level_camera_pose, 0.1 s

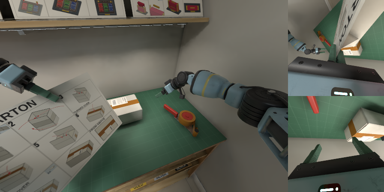R 123 435 588, -48 77 42, -66 0 -75, 100. L -313 235 282, 60 79 11, -74 50 44, 3. Base. Camera 627, 0 62 78, 100 0 0
R531609397452577542434500425100 L422559320560579511426550544003 B500500500

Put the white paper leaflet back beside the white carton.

R534609399452577542434500425100 L434559321561579501434550555000
